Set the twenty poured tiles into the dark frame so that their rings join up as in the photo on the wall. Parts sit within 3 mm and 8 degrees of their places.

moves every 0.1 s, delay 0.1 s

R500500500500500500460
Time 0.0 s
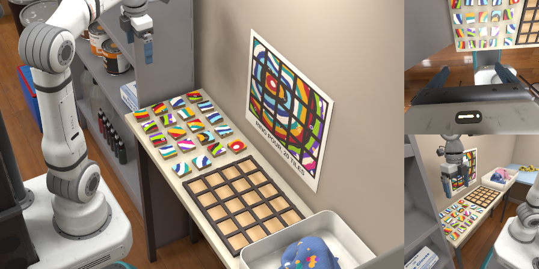C544 R457746595499600500549500413110e417684510

R501503500500500500460
R502508501500500500460
R507517504500500500460
R513527507500500500460
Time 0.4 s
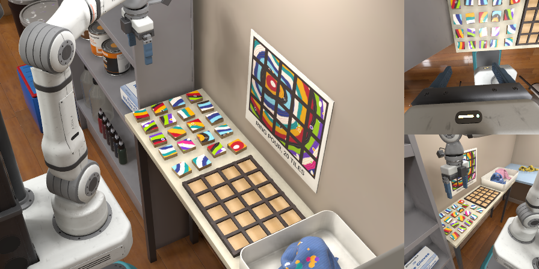C544 R457748595499600500549500413092e417684510

R519536510
R523543513500499500500
R525548514
R526552514
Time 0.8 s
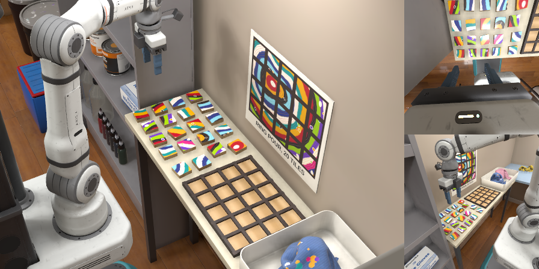C544 R468768600499600499550500413057e424685521

R526554514501499499500
R526554514
R526552514
R526549514500499499500
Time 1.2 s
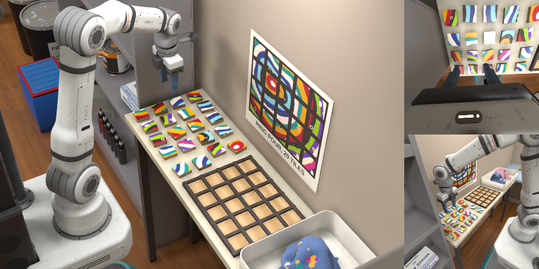C544 R477788605499600500551500414057e431688532

R524544513
R521537511
R515528508
R508519504
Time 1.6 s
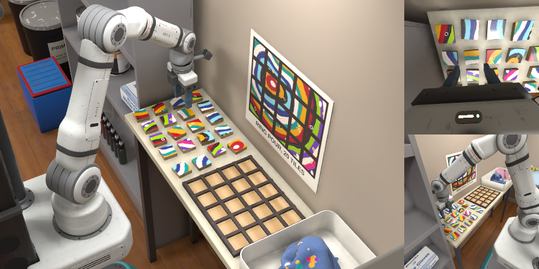C544 R487807610500600499551500414057e442695545

R503510502
hold
R500500500
hold
hold
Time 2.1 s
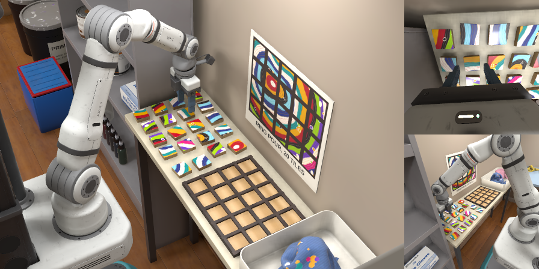C544 R489811611500600500551500414057e445697549

R500505499
R500514499501499500500
R500518499
R500515499
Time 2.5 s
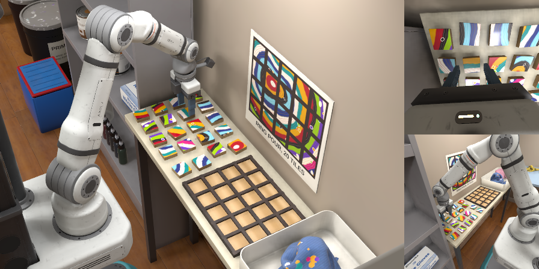C544 R489815611500600500552500415057e445697550

R500510499
R499507500
hold
R500501500
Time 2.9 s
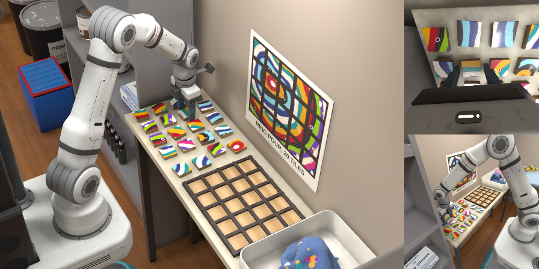C544 R488819611500600501552500415057e447699552

hold
hold
R500500500500500500478
hold
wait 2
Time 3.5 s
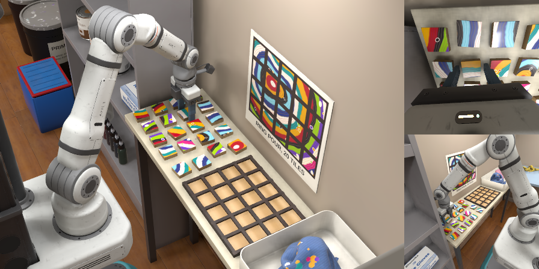C544 R489819610500600501552500415056e447699552

hold
hold
hold
R500495500
R500488500
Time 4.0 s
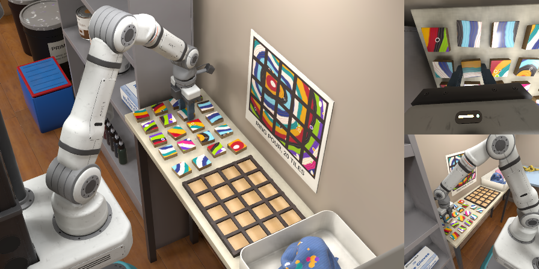C544 R489819610500600501552500415043e447699552

R501483497500501500500
R503481493500503500500
R509481483500508500500
R516483470500514500500
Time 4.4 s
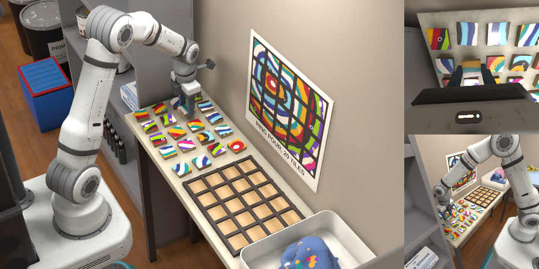C544 R489813609500600501550501414043e445697548

R522487458500519500500
R526493450500522500500
R528497446499524500500
R529499445499525500500
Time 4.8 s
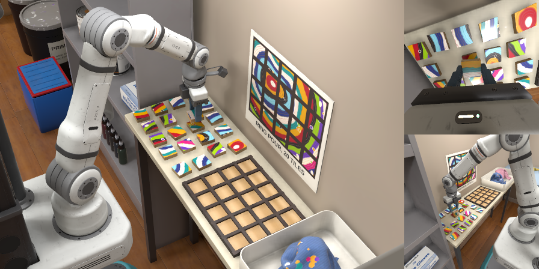C544 R499807589500600501522501402043e445692535

R529499445500525500500
R529499444500525500500
R530499445499525500500
R529500445499525500500
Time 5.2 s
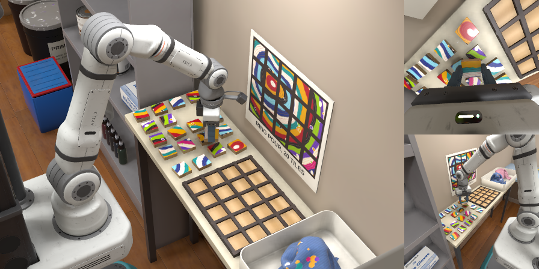C544 R510806568500600502489502401043e447691528

R529500445499525500500
R529500445499524500500
R530500445499524500500
R530500445499525499500
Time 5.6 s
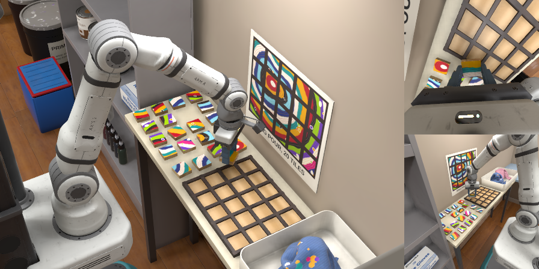C544 R522806545500600501454501411043e451691520

R530500445499525499500
R529502445499525500500
R527505450499522500500
R523508457499519500500
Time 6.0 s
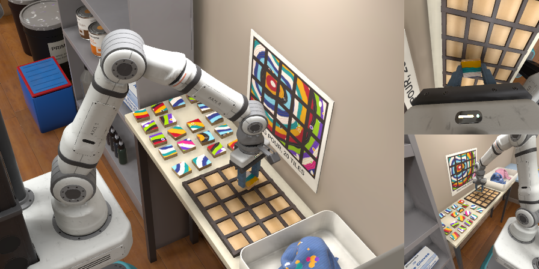C544 R535807521500600501424501435043e458693512

R517507470499514500500
R511506482499508500500
R505504493
R502501498500501499500
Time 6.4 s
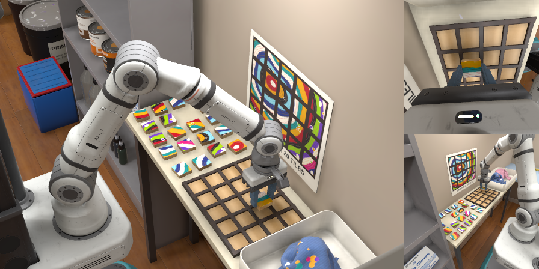C544 R542810507500600500412500452043e465697508

hold
hold
R500500500
R500503499500500501500
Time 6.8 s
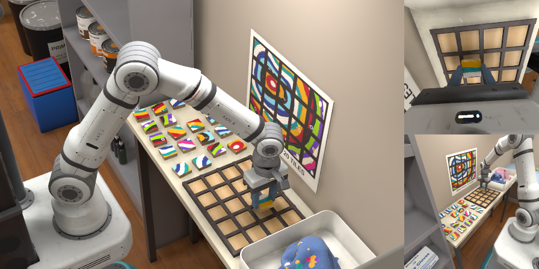C544 R542810506500600500412500453043e466697507

R499506498
R500508498
R500508499
R500509500
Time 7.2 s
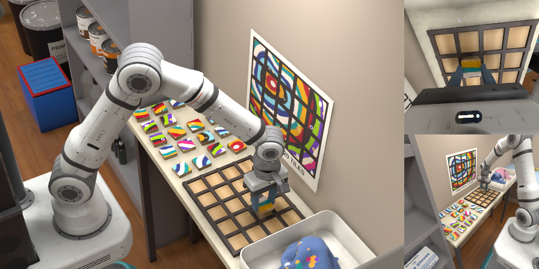C544 R542813505499600500412500453043e467697507

R500510500
R500509500
R500506500
hold
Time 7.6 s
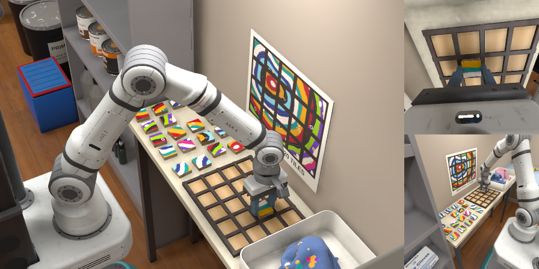C544 R542817505500600500412500453043e469699507

hold
hold
R500500500500500500513
hold
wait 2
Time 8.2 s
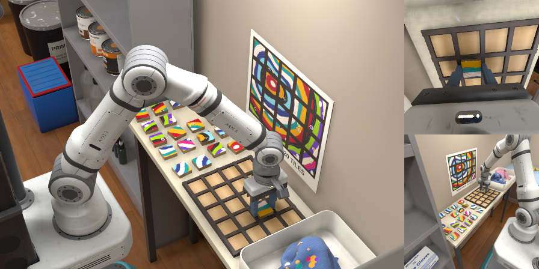C544 R542817505500600500412500453051e470699507

hold
hold
R499497500
R499491500
R495486503
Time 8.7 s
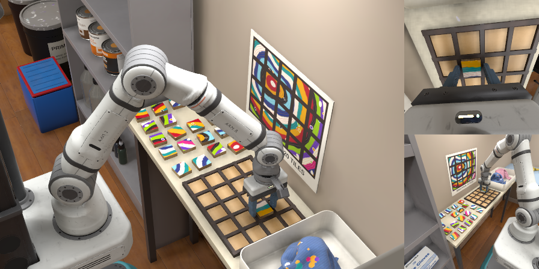C544 R542816505500600500412500453056e469699507

R487484507
R473484514501500501500
R460486522502499501500
R453489528502498501500
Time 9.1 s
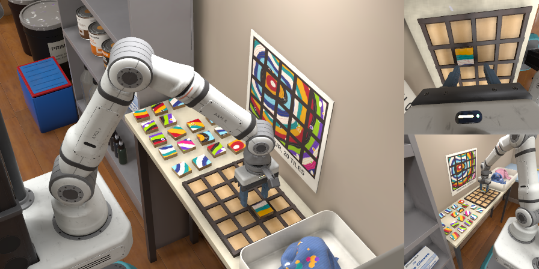C544 R534809510499600501412500453056e462695508

R451493531502497501500
R453497531502497502500
R455500530503497502500
R456502531503497502500
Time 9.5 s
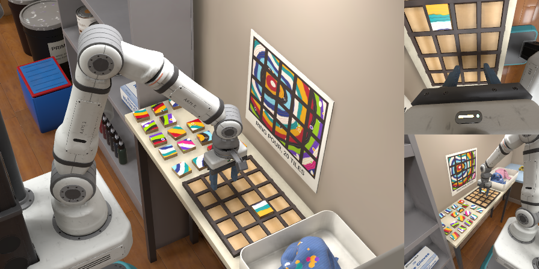C544 R514807524498600504414500449056e445688512

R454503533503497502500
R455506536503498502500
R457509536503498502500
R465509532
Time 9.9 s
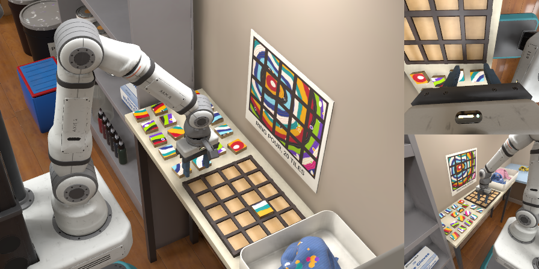C544 R495809538496600507416500446056e434685513

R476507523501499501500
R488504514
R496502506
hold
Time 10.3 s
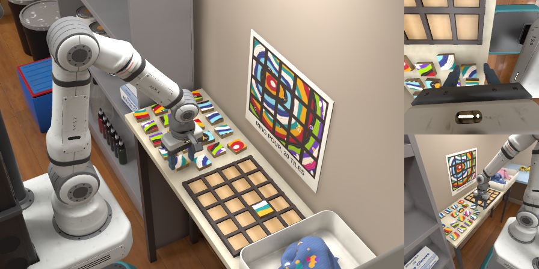C544 R486811547495600508416500445056e430685515

hold
hold
R499500503
R498499507
R497499512
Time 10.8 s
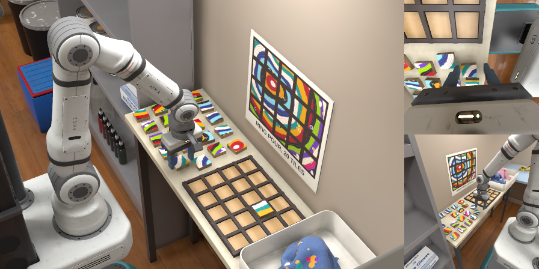C544 R485811548494600508416500445056e430685515

R496499516
R497500514501501500500
R498500509
hold
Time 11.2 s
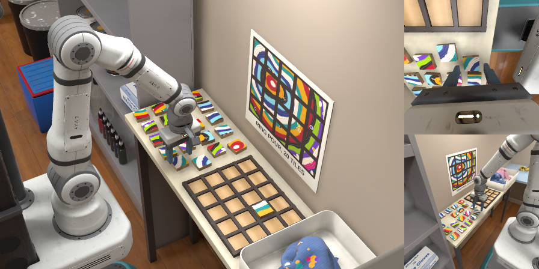C544 R484811554495599509416500446056e431685516

hold
R500500500
hold
R500501500
R500506500
R500512499499499501500
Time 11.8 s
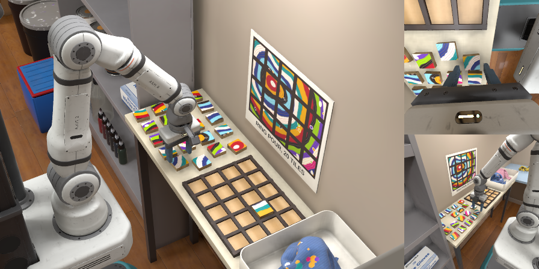C544 R484812554495599509416500446056e432685517

R500514499
R500512500
R499509500
R500505500
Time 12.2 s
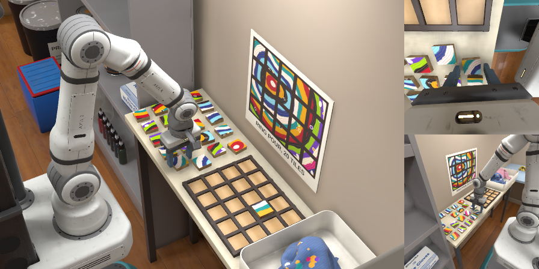C544 R484817554493599508416499445056e436686519

R500502500
hold
hold
R500500500500500500479
hold
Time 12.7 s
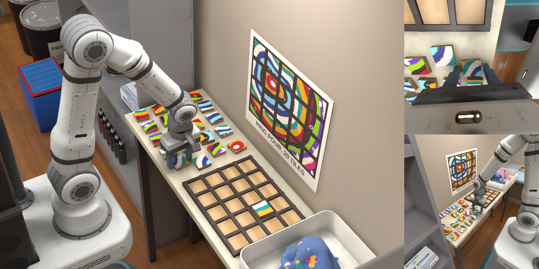C544 R484818554494599508416499445056e437687520

hold
hold
hold
hold
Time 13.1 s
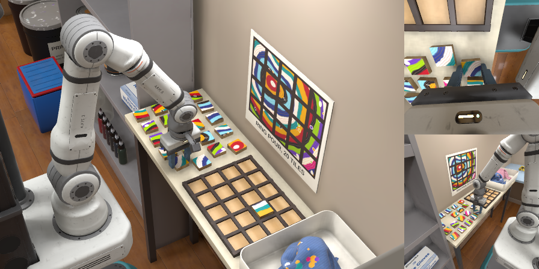C544 R484818554494599508416499445043e437687520

R500497500
R500490500
R500484499500499500500
R501481499500496500500
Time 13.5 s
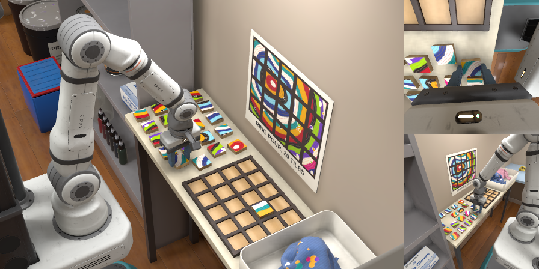C544 R484816554494599508417499445043e435686519

R504482498500489500500
R506483496500480500500
R508488494500472500500
R510493493500467500500
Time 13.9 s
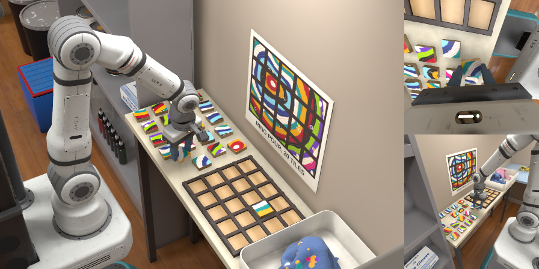C544 R486808553492599507431500428043e431685516

R511497493499464500500
R512498493499462500500
R512500492500462500500
R512500492500462500500
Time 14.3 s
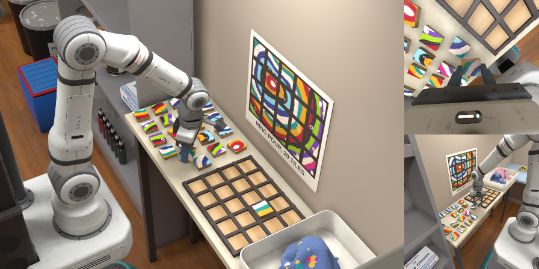C544 R491807549489599501485500401043e435686517

R511500492500462500500
R511499493499462500500
R511500493499462500500
R511500493500462500500
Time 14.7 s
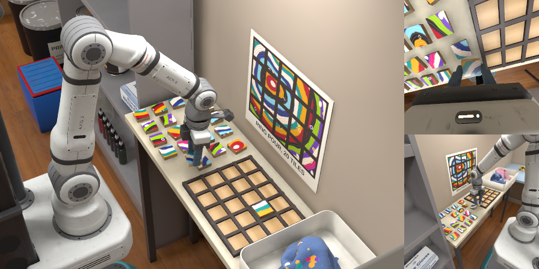C544 R495807546490599496535499406043e437686518

R511500493500463500500
R511500492500463500500
R512500492500462500500
R512499492500462500500
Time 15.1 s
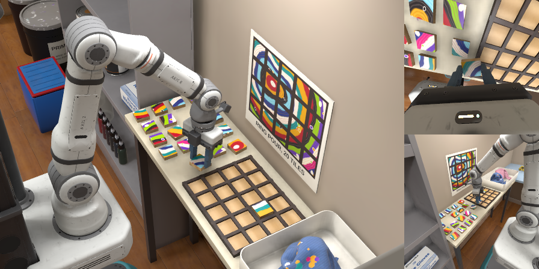C544 R500807543493599492580500439043e439687519

R511499493499462499500
R511500493499462499500
R511501493500462500500
R511502492500463500500
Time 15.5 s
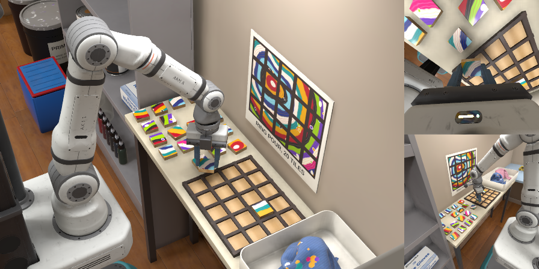C544 R505807540499599489600500492043e440687518

R511504493500466500500
R509506494499470500500
R507507496500478499500
R503506497500487499500
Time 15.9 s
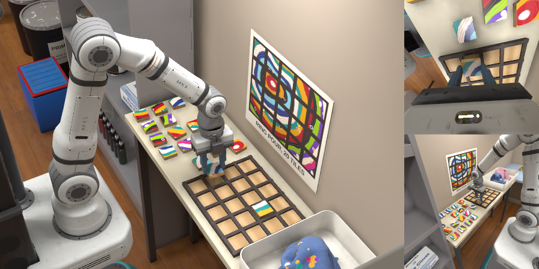C544 R510809537504599490592500539043e442687518

R501503499500494500500
hold
R500500500
hold
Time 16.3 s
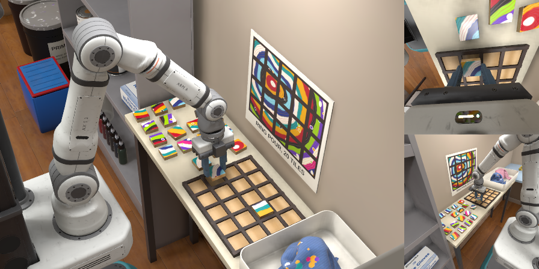C544 R510810536505599491588500547043e443688518

hold
R500505500500500501500
R499511500
R500513500501499501500
R499511500
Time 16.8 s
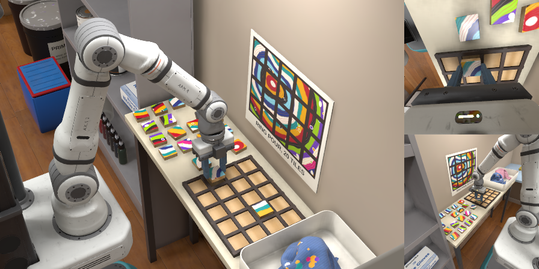C544 R510814536504600491588501547043e446689519

R500507500500500500500
R500505501
hold
hold
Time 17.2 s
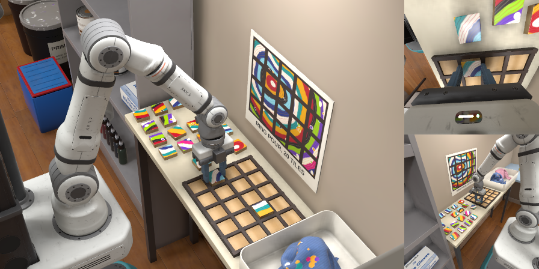C544 R510816536504600491588501547043e447689520

R500501500500500500513
hold
hold
hold
hold
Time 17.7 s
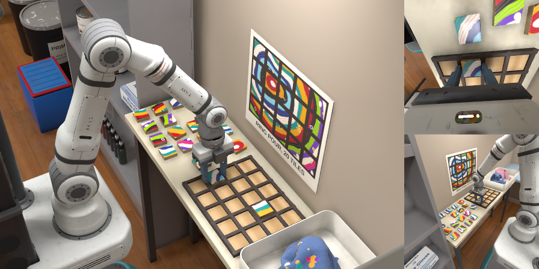C544 R510817536504600491588500547053e447689520

hold
R500498500
R500490500
R499482501
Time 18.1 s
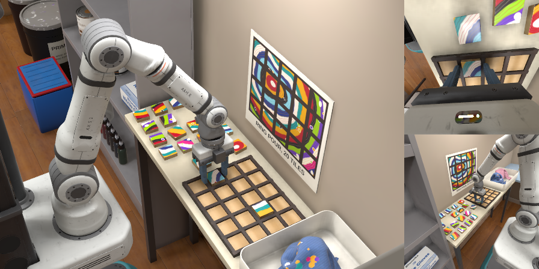C544 R510816536504600491588501547056e447689520

R495481507501499501500
R491485517503498502500
R484495531505497503500
R478504540506496503500
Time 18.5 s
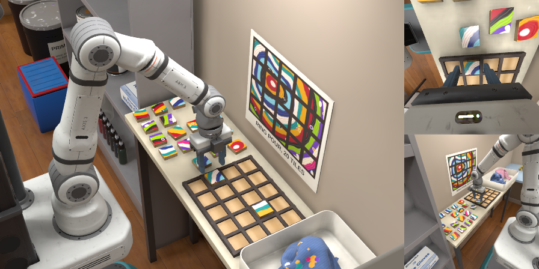C544 R507809542503600494587500549056e442688518

R482507534505497503500
R489506521503498502500
R495504510502499501500
hold
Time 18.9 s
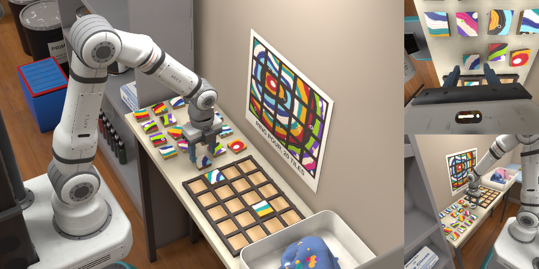C544 R501811554500600500585500553056e441688522

hold
hold
R500506500
R500512500
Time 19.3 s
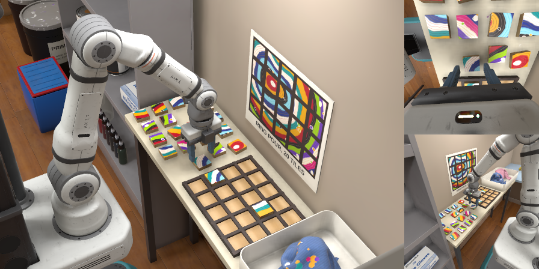C544 R501812555499600501585500553056e441688522

R500514500500500501500
R500512500
R500509500
R500506500
